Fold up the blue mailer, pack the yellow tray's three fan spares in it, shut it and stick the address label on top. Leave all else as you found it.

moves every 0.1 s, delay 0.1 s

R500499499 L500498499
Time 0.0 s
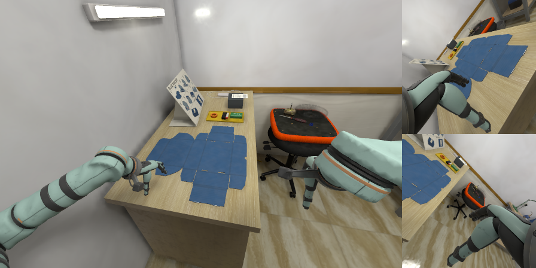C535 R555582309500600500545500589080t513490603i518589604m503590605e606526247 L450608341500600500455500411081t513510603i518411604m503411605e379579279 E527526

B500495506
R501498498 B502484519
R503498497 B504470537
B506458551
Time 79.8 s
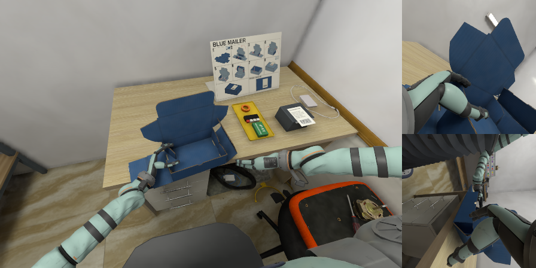C553 R547631322477580555403487480080t513489603i518589604m503590605e626549276 L475633330592504538537510408064t519496606i518421606m509418605e407614233 E488547

Re501507495
hold
Re501505496
Re502506494
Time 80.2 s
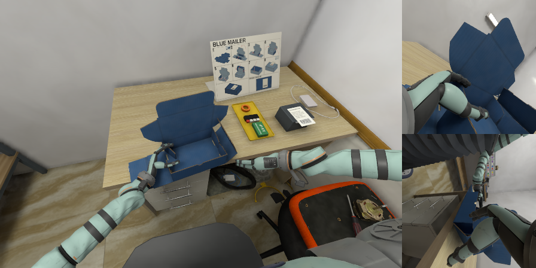C553 R547631322477580556403487480080t513489603i518589604m503590605e626551274 L475632330592504538537510408064t519496606i518421606m509418605e407614233 E488547

Re501506495
Re501506495
Re502507493
Re502509492
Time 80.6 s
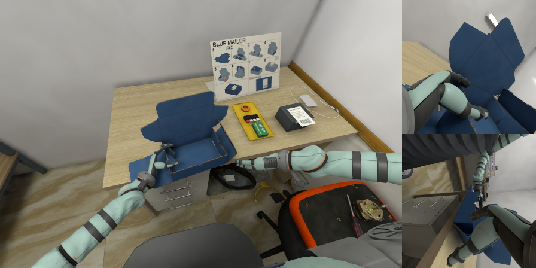C553 R547631322477580556403487480080t513489603i518589604m503590605e627554271 L475632330592504538537510408065t519497606i518421606m509418605e407614233 E488547

Re502511490
R499499500e502514488
Re502519484
Re501516486
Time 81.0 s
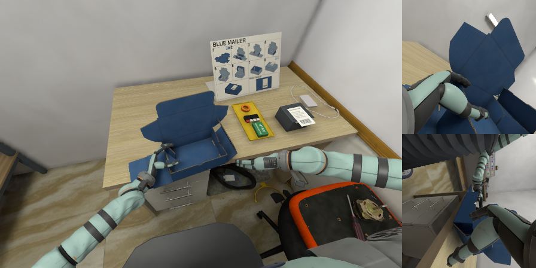C553 R547630322477580555403486480080t513489603i518589604m503590605e628560265 L475632330592504538537510408065t519497606i518421606m509418605e407614233 E488547

hold
hold
hold
hold
R514506514504499501500t500508501i500496501m500496500
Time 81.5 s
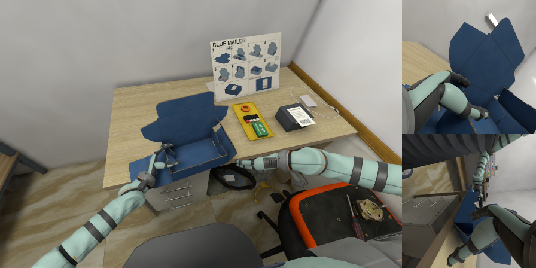C553 R547631322477580556403487480080t513489603i518589604m503590605e628562264 L475633330592504538537510408065t519497606i518421606m509418605e407614233 E488547

R528512528509498502500t500514501i500491501m500490500
R528514532511498504500t500515501i500487501m500487500
R520514534511499505500t500506500i500488500m500488500
R506511535509501506500t500504500i500496500m500495500
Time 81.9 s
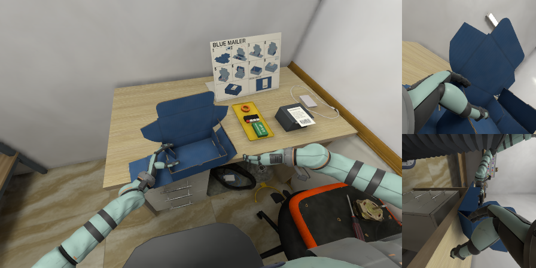C552 R557636334472571564404485475063t513503604i518578606m504579605e623580256 L475633330592504538537510408065t519497606i518421606m509418605e407614233 E488547

R493507533506502505500t500503500m500499500
R485499527502501504500t500509500i500497500m500498500
R481491520499500504500t500501500i500498500
R476483512494499504500t500505500i500497500
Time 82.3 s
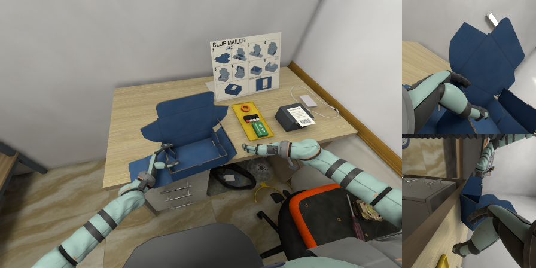C553 R554638346467565569406479475053t513508605i518574605m504575605e617588263 L475633330592504538537510408065t519497606i518421606m509418605e408614233 E488547

R472478506489497505500t500497500i500499500
R468479505483494506500e493492530
R465483506478491506500
R462487507474488506500
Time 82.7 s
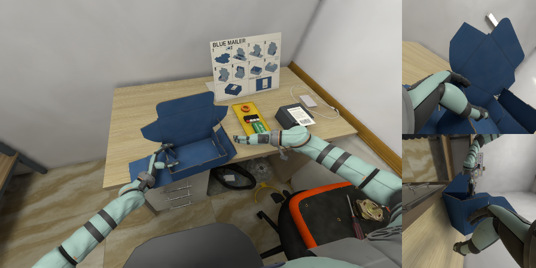C553 R541630349457574552410466475053t513507605i518572605m504573605e614584277 L475633330592504538537510408065t519497606i518421606m509418605e407614233 E488547

R461492509471486505500i500501500
R460497512469484503500
R462501512471483499500
R470505507481487494500
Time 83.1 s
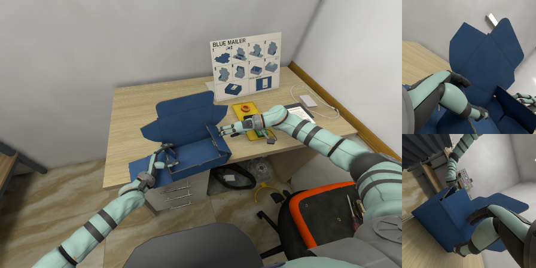C553 R523628352446584505418449474054t513506605i518572605m504573605e594582300 L475633330592504538537510408065t519497606i518421606m509418605e407614233 E488547

R478509501491492490500i500501500
R484513498498496486500
R489514498501498483500 Li499500500
R494510499501499488500
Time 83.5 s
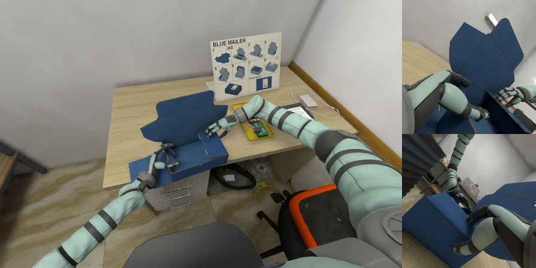C553 R515633352461591489413459471055t513506605i518573605m504574604e585579308 L475633330592504538537510408065t519497605i518421606m509418605e408614233 E488547

R497509499 Lt494503500
Rm500498501
Ri500499500 Lt494500500i500501500m495503501
Lt494495500i499503500m495504501
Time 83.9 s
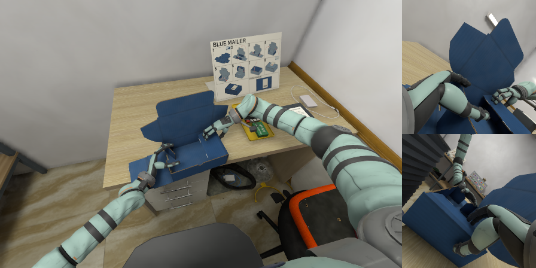C553 R514635352468594489411466470055t513506605i518574605m504574605e584579309 L475633330592504538537510408067t519499606i518421606m509417604e408614233 E488547

Lt495489500i499507501m495506501
R499502500501499498500t500505500i500501500m500499500 Lt495485499i499510500m495508500
R498504500502497495500m499500500 Lt494491499i500506500m495507500
R497506501502496493500m500501500 Lt494500500i500499500m494505501
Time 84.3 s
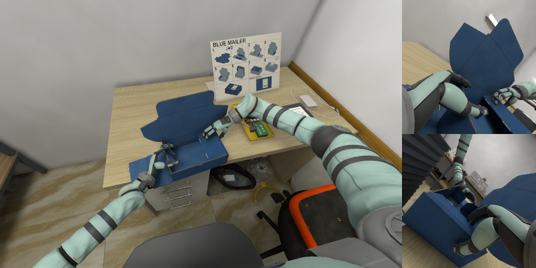C553 R514635352470595489411468469053t513508605i518574605m503574605e583578309 L475633330592504538538510408051t520488606i517429606m509419605e408614233 E488547

R499508501503498492500t500504500i500497500m500498500 Lt494507500i500495500m494503501
R500509500503500493500t500506500i500495500m500496500 Lt494508500i500494500m494502501
R501510500503500493500i500495500 Lt494507499i500495499
R502510501503500493500t500506499i500495500m500496500 Lt494507499i500496499m494502500
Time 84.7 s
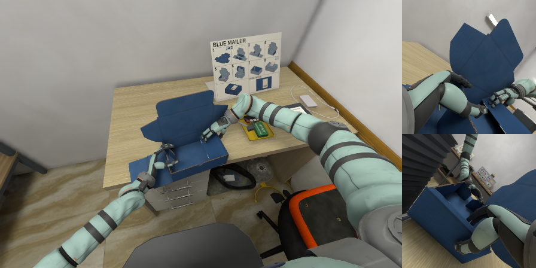C553 R514639352480598492409479466048t513511605i518571605m503572605e581577311 L475633330592504538538510408058t519492606i518426606m509418605e408614233 E488547

R502509501503500494500t500506499i500495500m500497500 Li500496499
R502508500502500494500t500505499i500495500m500496500 Lt494506500
R502507500502500493500t500504500i500495500m500496500 L500507498i500497500m494502501
R502507501503500493500t500505500i500495500m500496500 Lt494505499
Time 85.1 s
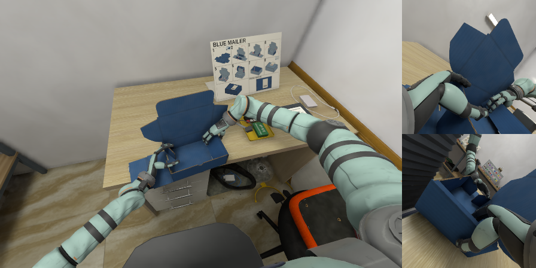C553 R515643353490599496407489465039t513517604i518567605m503568605e580576311 L475633330592504538538510408063t519496606i518423606m509418605e408614233 E488547

R501505501502500495500t500505500i500495500
R502503501502500496500t500506499i500495499m500496499 Lt494500499i499501500m494504500
R502502500502500495500t500507498i500494499m500496499 Lt494499500i499502500
R502502500501500496500t500508498i500494499m500496499 Lt494501500i500501500
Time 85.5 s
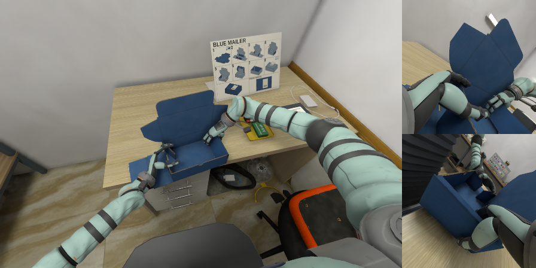C553 R516645353498600499407498465029t513522604i518563605m503564604e580575312 L475633330592504538537510408062t519495605i518423606m509418605e408614233 E488547

R502501501t501507499i500494500m500496500 Lt494503500i500499500
R502501501t501507499i500494499 Lt494505500i500498500m495502501
R502500500t501508499i500493499m500496500 Lt494505499
R501500500t501509498i500492499m500496500 Li500498500
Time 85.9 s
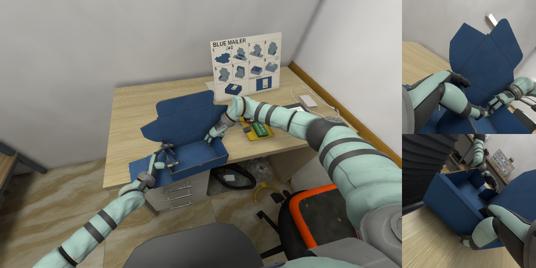C553 R517646353500600500406500465019t513527603i518558604m503560604e580575312 L475633330592504538537510408064t519496606i518422606m509418605e408614232 E488547

Rt501509497i500492498m500496499 Lt494500499i499501500m494504500
Rt501510497i500492498m500496499 Lt494495500i499504500m495505500
Rt501512496i499492498m500496499 Lt494497500i499503500
Rt501512496 Lt494501500i499500500m495503501
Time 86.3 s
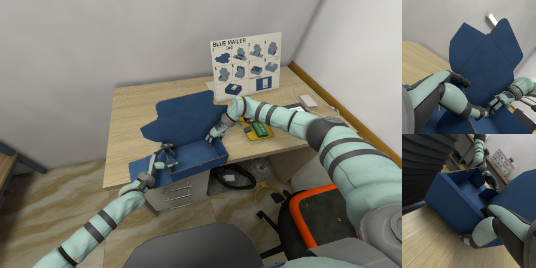C553 R518646353500600500406500465013t513530602i518554604m503556604e580575312 L475633330592504538537510408059t519493606i518425606m509418605e408614232 E488547

Rt501514495i499491497m500496499 Lt494504500i500498500
Rt502515494i500490497 Lt494506500i500497500m494502501
Rt502517494m500496499 Lt494506499i500497499
R499500500i500489497m501495499 Lt494503499
Rt502519493i500488496 Lt494499499i500501500m494504500
R499501499t502520492i499487496m500494499 Lt494495500i500503501m495506500
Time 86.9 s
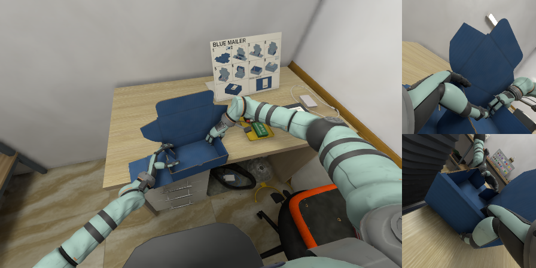C553 R518646354500600500406500465010t513531603i518553604m504554604e580575312 L475633330592504538538510408063t519496606i518423605m509417605e408614232 E488547

Rt503521491i499487495m500494498 Lt494499500i500501501m495505501
R498501499t503522490i499487495m500494498 Lt494503500i500499500m495503501
Rt503522490i500488495m500495498 Lt494505499i500497499
Rt503523489i500488495m500495498 Lt494506499m494503500
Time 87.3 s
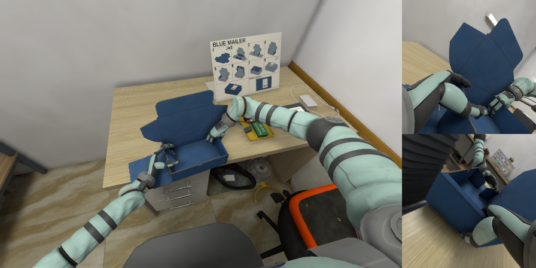C553 R518646354500600500406500465004t513533602i517549603m504550603e580575312 L475633330592504538538510408060t519493606i518424606m509418605e408614232 E488547

Rt503524488i500487495 Lm494503500
Rt504525488m500494498 Lt494506499i499497500
Rt504526486i499486494 Lm494502500
Rt504527486
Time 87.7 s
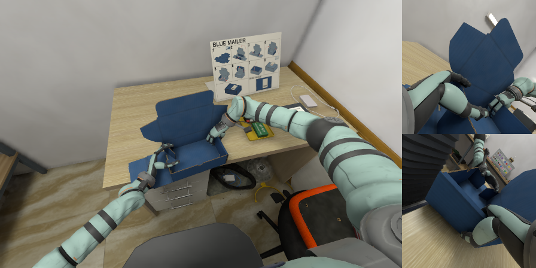C553 R518646354500600500406500465004t513533603i519549604m503550603e580575312 L475633330592504538537510408063t519496605i518422606m509417605e407614232 E488547

Rt504527485i498485493m501494497 Le494497507
Rt504528484m501493497 Le490493512
Le489491514
Rt505529483i501484492m500493496 Le490492513
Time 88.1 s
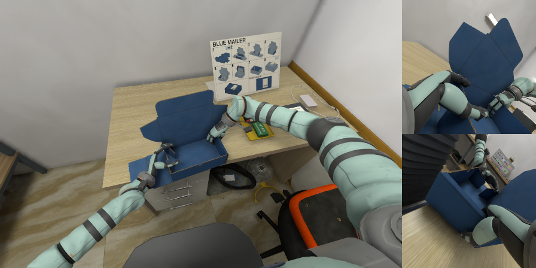C553 R518646354500600500406500465003t513533603i516549604m504549603e580575312 L475632330592504538537510408064t519496605i518421606m509417604e404611236 E488547

Lt494505500
hold
Lt493504499
Lt494500499i499500500m495503501
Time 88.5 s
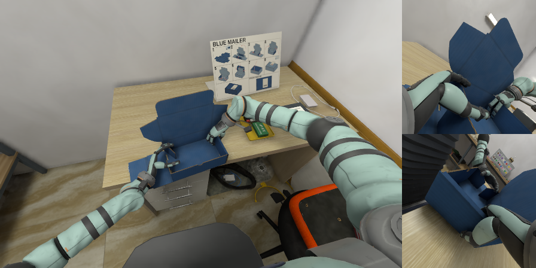C553 R518646354500600500406500465003t514533603i521548604m503549603e580575312 L475632329592505538537510408067t519499606i518421606m509417604e403610237 E488547

Lt494492500i500508500m495509501
L499500498t495469495i500527497m495521500
L499489498t497458488i499534493m495525498
Rt503528484i496485493 L499479499t500458482i499531490m496523496
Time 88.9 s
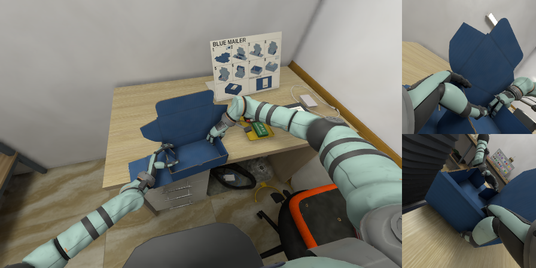C553 R518646353500600500406500465003t514533603i521548604m503549603e580575312 L475631329592505538538510408035t516480605i518438605m507428605e403611235 E488547

L500473499t502471485i499521492m499517496
R495500495500501500500 L504474497503504505500t501484492i500514495m500511497
R493501494500502500500 L506482497504507509500t498517508i501493504m499497503
R495501496 L504492498502505506500t498513508i501496503m499498504
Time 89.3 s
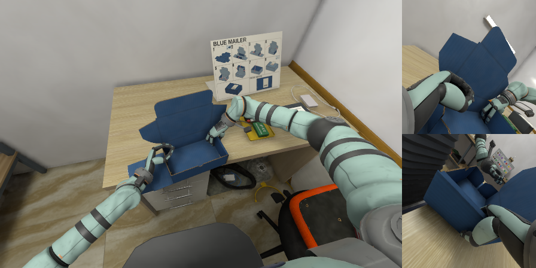C553 R517645352500600500406500466003t514533602i523548604m503550603e581575311 L476622328593508535534513407000t515457597i519452602m504450601e403611232 E488547

Rt503528484i494484492m500491496 Lt498510507i498498503
Li499502501m500502501
R500498499 Lt500496500i500505500m500504500
Rt503528484i491484492 Lt500494500i500506500m500505500
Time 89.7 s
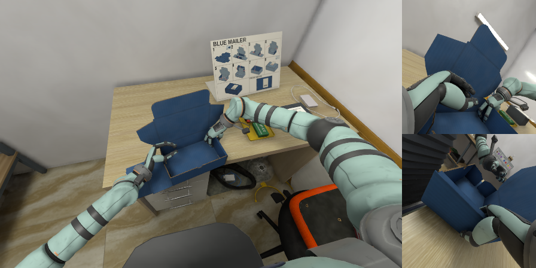C553 R516645352500600500406500467003t515533603i526547603m503550603e581575311 L477621328594511532530515406007t512469605i518450606m503447605e402611233 E488547

R500499499 Li500505500
Rt505528484i493483491m501489495 Li500506500m500505500
Lm500505500
Ri498483492m501489494 L500498499m500505500
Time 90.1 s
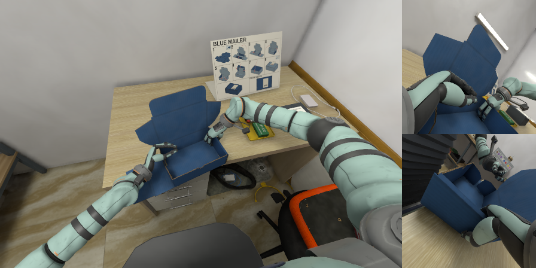C553 R516645352500600500406500466003t513534602i519549604m503551604e581575311 L477621328594511532530515406000t512464605i518455606m503452605e402611232 E488547

R498499497500501500500 L503495498502502504500m500505500
R494500494501502500500 L507492498504506508500t501494498i499505498m500500499
R488500491501504500500i503485494 L510488497505511514500t501495499i499504499m500499500
R482500488500506500500 L512485496507515520500m500499500
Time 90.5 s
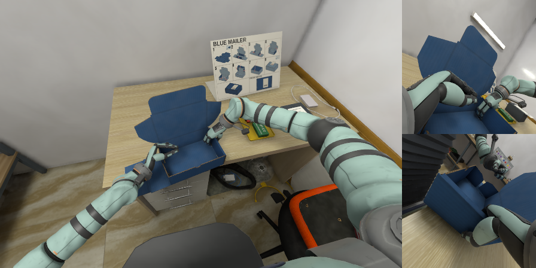C553 R514646351500600500405500468003t512534602i514549604m503550603e581576311 L479619327595518527523521405000t512464605i518457606m503456605e399608236 E488547

R481500488500506500500i502483492 L513486497508516522500t501495498i500504499
R483500490500505500500 L514489498508517522500
R489500493500503500500i496481491 L514492500508518523500t501496499
L514494501508518523500
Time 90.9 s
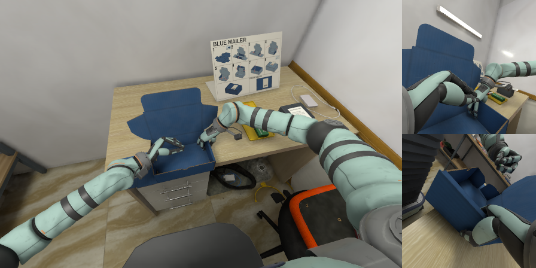C553 R507645346500600500403500476003t516533603i525548604m503550603e581577310 L485615326588547508490534407000t512464605i518457606m503455605e392595252 E488547

L514495501508517523500t501496499
Ri498483491 L514496501508517523500t501496499i499503499
L515497502508518523500
L514498502508517523500e514455541
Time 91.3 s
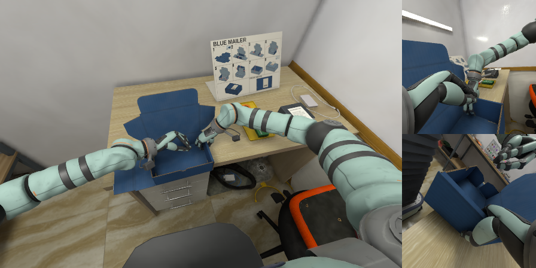C553 R506645346500600500403500476003t514534602i517549604m503550603e581577310 L490615327567574495454536419000t512464605i518457606m503456605e392574272 E488547

L514499503508517523500t501497498i500502499e520463535
L515501504508517523500e526466533
L515502504508517523500
L515502504509517523500t501495498i500502499
